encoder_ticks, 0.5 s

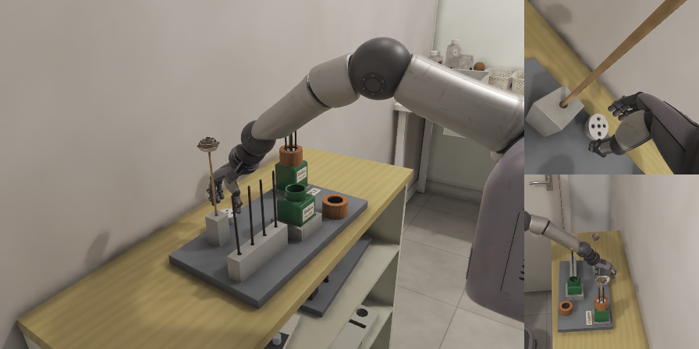R joints 123 -20 -10 73 33 -16 -11, 653 -62 69, 0 0 -100, 100 -1 0, 56, tips 12 5 105, 18 74 106, 3 74 105, -10 75 102. Torso joints 773. Base. Camera 40 543 548, 58 -69 -43, -78 -62 -5
3444,1818,1931,2878,2426,1870,1924,56,12,5,105,18,74,106,3,74,105,-10,75,102,773,0,0,2048

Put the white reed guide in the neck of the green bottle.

3443,1820,1934,2881,2427,1875,1919,57,13,4,105,18,74,106,3,74,105,-10,74,102,773,0,0,2048
